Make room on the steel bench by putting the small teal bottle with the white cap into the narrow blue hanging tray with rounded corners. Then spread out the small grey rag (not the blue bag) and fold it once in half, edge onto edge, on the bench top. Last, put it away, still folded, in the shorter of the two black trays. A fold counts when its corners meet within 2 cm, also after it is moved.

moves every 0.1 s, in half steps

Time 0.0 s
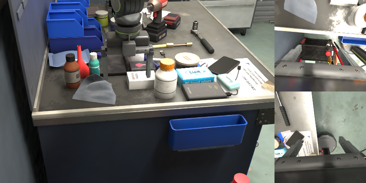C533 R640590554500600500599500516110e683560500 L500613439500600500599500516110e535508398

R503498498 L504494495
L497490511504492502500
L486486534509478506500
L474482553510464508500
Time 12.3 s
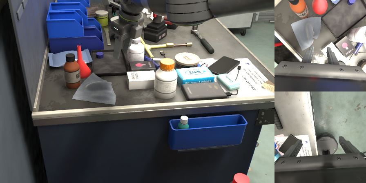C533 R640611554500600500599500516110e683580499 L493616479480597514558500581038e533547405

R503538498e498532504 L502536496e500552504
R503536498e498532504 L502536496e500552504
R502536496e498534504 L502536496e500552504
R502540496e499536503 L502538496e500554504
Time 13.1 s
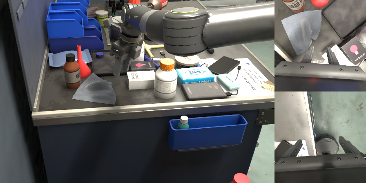C533 R640627554500600500599500516110e683597500 L493633479480597514558501581038e533564405

hold
hold
hold
hold
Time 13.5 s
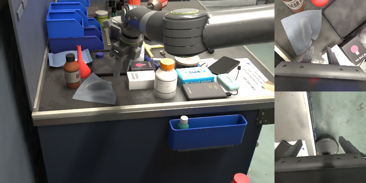C533 R640628554500600500599500516110e683598500 L493633479480597514558500581038e533564405

hold
L486506508499508498496
L468514517498516497500
L456524527497522495495
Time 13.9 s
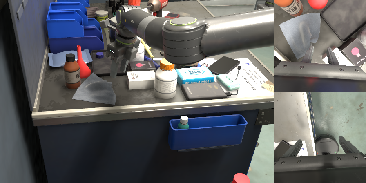C533 R641628554500600500599500516110e683598500 L489635481482597514563500578038e533572409

L447528533494526494500
L457532529495522496495
L473534521498516497500
L488532507500508500495
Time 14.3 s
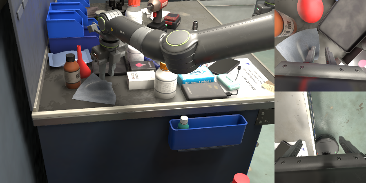C533 R640628555500600500599500516110e683598500 L479643488490599514575499566028e535585426

L499528498499502503500
L502514496
hold
L502496496500500500500
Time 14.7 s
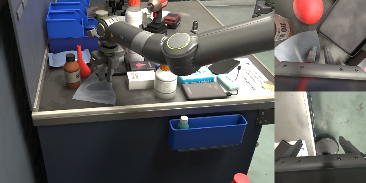C533 R640628554500600500599500516110e683598500 L479647488489598513576500565023e537588428

L503498498500500500495
hold
L503496498500500500495
L502496496
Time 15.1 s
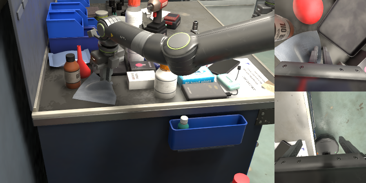C533 R640628554500600500599500516110e683598500 L479647488489599513576500565013e537588428

L502498496501500502496
hold
L505496497500500500497
hold
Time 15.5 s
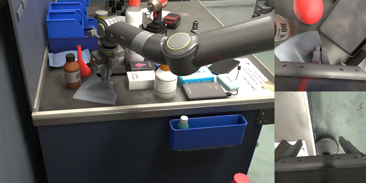C533 R640628554500600500599500516110e683598500 L479647488489598513576500565003e537588428

L503498498500500500497
hold
L502496496500498500500
L501480490500486500505
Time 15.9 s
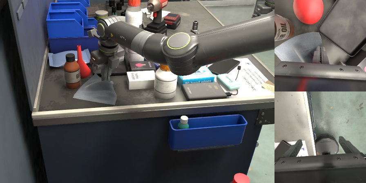C533 R640628554500600500599500516110e683598500 L478647488489599513576500566002e536588428

L499462484500472500500
L498452482500466500500
L500452481500464500500
L498452478500464500500
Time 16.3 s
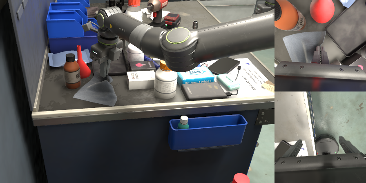C533 R640628554500600500599500516110e683598500 L478638485486599510558500582002e535582424

L494452475500466500500
L491454475500466500500
L490460476500470500500
L495474484500484500500
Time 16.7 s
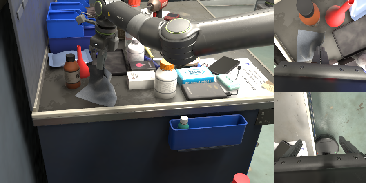C533 R640628554500600500599500516110e683598500 L475629480484599506535500594002e533576421

L500490493
hold
L505498497501500502500
hold
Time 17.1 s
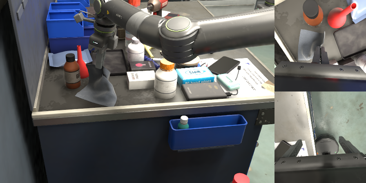C533 R640628554500600500599500516110e683598500 L475628480484599506533500594002e533575421

hold
hold
hold
hold
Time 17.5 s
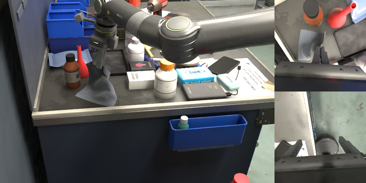C533 R640628554500600500599500516110e683598500 L475628479484598506533500594002e533575420

L505514511500490500500
L507532526500482500500
L510540536500478500500
L511542538498478501500
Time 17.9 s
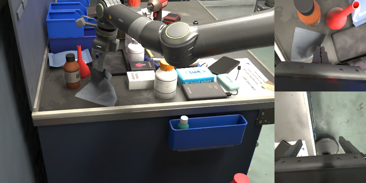C533 R640628554500600500599500516110e683598500 L476634485484599504523500597002e534582428

L510542531498480501500
L509542525501484502500
L508540514501488502500
L509534504500492500500
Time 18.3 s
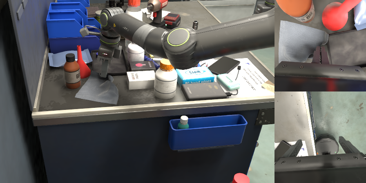C533 R640628554500600500599500516110e683598500 L477644491483599501510500599002e538588437

R502498496 L507518500
hold
hold
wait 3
L504496495
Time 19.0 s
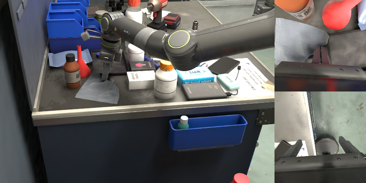C533 R640628554500600500599500516110e683598500 L477647491483599501509500600002e539590438

hold
hold
hold
L498496485501490502500
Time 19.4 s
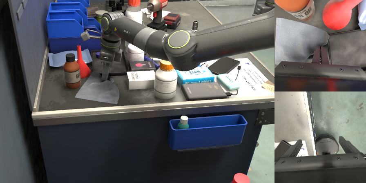C533 R640628554500600500599500516110e683598500 L477646491483599501509500600002e539590438

L492496472501482502500
L491496466501478502500
L491496466501478502500
L492498468500480500500
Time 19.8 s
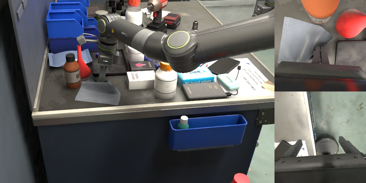C533 R640628554500600500599500516110e683598500 L474646484482598499491500600002e537589434

L491496470500480500500
L496496482
hold
hold
hold
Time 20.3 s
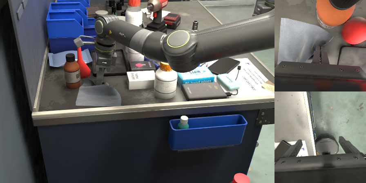C533 R640628554500600500599500516110e683598500 L473646481483598497485500599002e537588432

L509480495500504500500
L515460491500510500500
L518450487500514500500
L518450487502514499500
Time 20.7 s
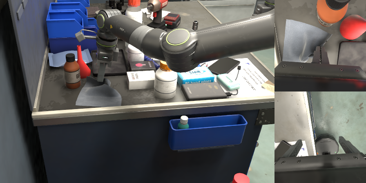C533 R640628554500600500599500516110e683598500 L475640480482598498491500600002e535584426

L520452487502514499500
L521456489500514500500
L521458489500512500500
L520462487500510500500
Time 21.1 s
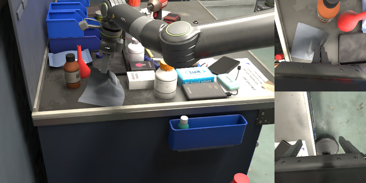C533 R640628554500600500599500516110e683598500 L479630478482598500502500600002e533576418

L515478491500508500500
L507492496
hold
hold
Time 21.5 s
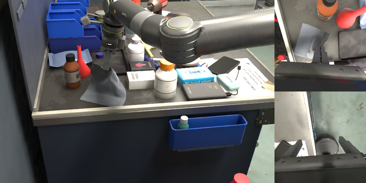C533 R640628554500600500599500516110e683598500 L480628477483598501505500600002e532573416

hold
L504496495
hold
hold
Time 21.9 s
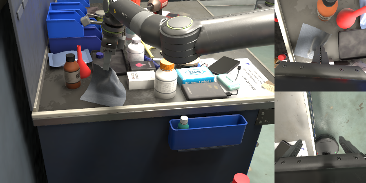C533 R640628554500600500599500516110e683598500 L481628477482598501505500600002e532573416

hold
L502518508500498500500
L499538517500496500500
L489544521500494500500
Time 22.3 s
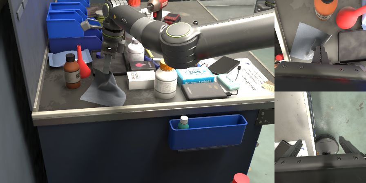C533 R640628554500600500599500516110e683598500 L480634480483599501503500600002e533578419

L481542519500492500500
L482540516501492502500
L484536512501492502500
L489532509500492500500
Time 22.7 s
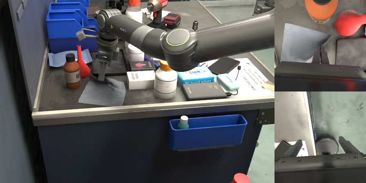C533 R640628554500600500599500516110e683598500 L475643484484599500497500600002e536586430

L495530508498494501516
L499518503
L502502499
hold
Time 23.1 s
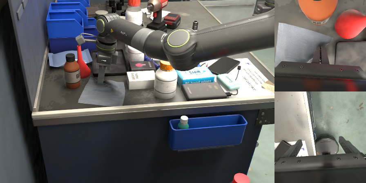C533 R640628554500600500599500516110e683598500 L474646485483599498495501600008e538588435

hold
hold
L505494497
L507474496
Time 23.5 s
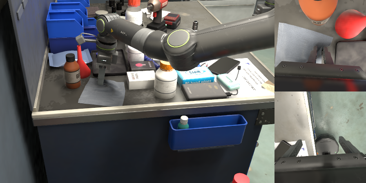C533 R640628554500600500599500516110e683598500 L474646485483599498495501600018e538588435

L513450490502498499514
L534438472502496496500
L555440459502496492509
L556450458501496490500
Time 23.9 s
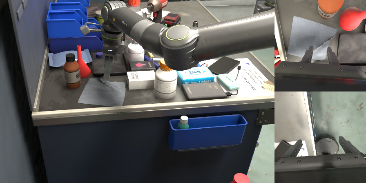C533 R640628554500600500599500516110e683598500 L482634479487599499492500600040e534581422

L546462467500496493500
L527478483
L510492494501500497500
L503498498
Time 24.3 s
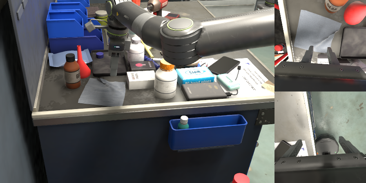C533 R640628554500600500599500516110e683598500 L486630476489599499491500600040e533574415

hold
L501500494500500500488
L486510481502508499500
L465524470503516498470
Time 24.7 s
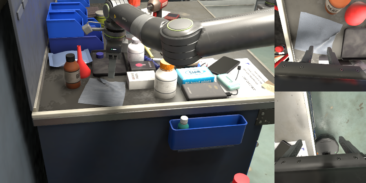C533 R640628554500600500599500516110e683598500 L484632474490600500496499600040e533574415

L446536458504522500500
L441544454504526500474
L459544464503520498500
L481542481502512499500
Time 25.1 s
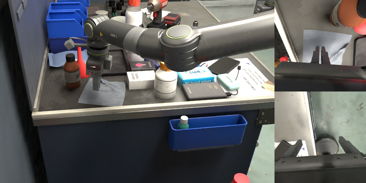C533 R640628554500600500599500516110e683598500 L473642466493600504511496599005e534578417

L495536491
L502528496
L503514498
L503502498501498502518
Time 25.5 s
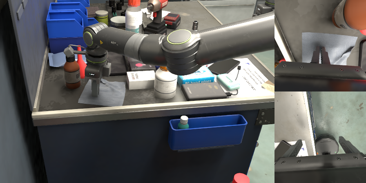C533 R641628554500600500599500516110e683598500 L472647466492600505512496599005e535583419

L504502500500494500500
L503502501500490500535
L502502503500488500500
L503502505500488500540
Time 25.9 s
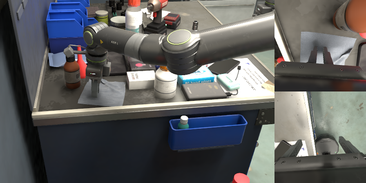C533 R640628554500600500599500516110e683598500 L472647467492600504505497600023e535583420

L505502504500486500540
L506502501500486500540
L506502501500488500530
L504502502503488501533
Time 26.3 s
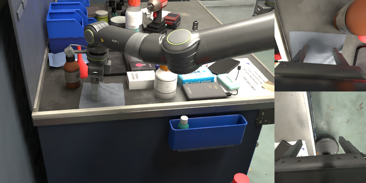C533 R640628554500600500599500516110e683598500 L472647468491600502496497600081e535584422

L504502502503488501500
L504502502500488500522
L505502504502486499500
L505502504503486501500
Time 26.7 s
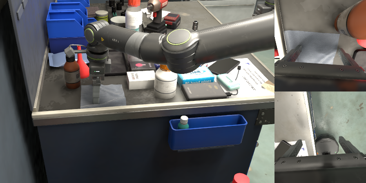C533 R640628554500600500599500516110e683598500 L472647469491600501487498599110e535584424

hold
hold
hold
L504498500
L506478501
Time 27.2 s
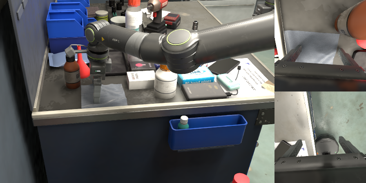C533 R640628554500600500599500516110e683598500 L472647470491600501485497599110e535584424

L510454501502500499460
L533440508498502501460
L560442517497502502460
L564454519497504502500
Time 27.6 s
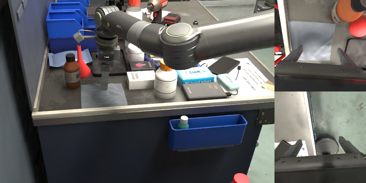C533 R640628554500600500599500516110e683598500 L480635473490599500487499599094e533578417

L553466517498504501460
L531482509497502499460
L512494500499500498460
L503498498502500499471
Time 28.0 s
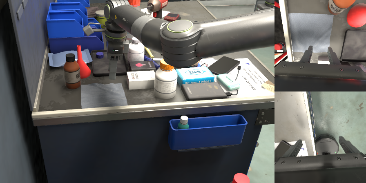C533 R640628554500600500599500516110e683598500 L485632475490599499488500599037e533575415

hold
L504500500500500500495
L506516513500498500500
L506536529500496500495
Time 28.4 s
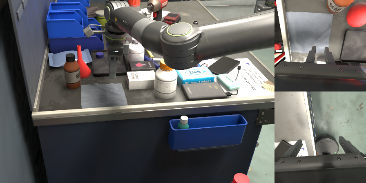C533 R640628554500600500599500516110e683598500 L486635477490600499487500599020e533577416

L509550537501496502500
L508554535501496502500
L505546520
L505532504
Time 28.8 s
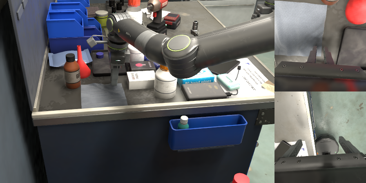C533 R640628555500600500599500516110e683598500 L486646484490600499485500599020e537588425

L504516495
hold
L502504496500500500495
hold
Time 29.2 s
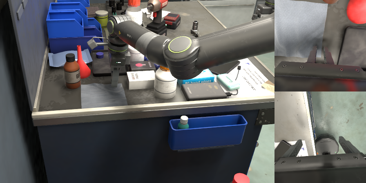C533 R641628554500600500599500516110e683598500 L487647484490599499485500599020e537590426

hold
hold
hold
L502504496500500500495
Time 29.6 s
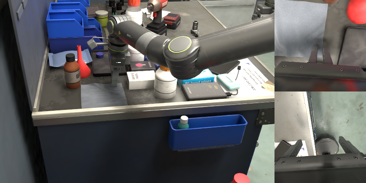C533 R640628554500600500599500516110e683598500 L486647484490599498485500599011e537590426

hold
hold
L503504498500498500497
hold
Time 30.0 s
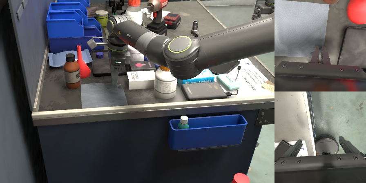C533 R640628554500600500599500516110e683598500 L486647484490599498484500599007e537590426

L502504496500500500497
hold
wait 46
L504502495
L504488488
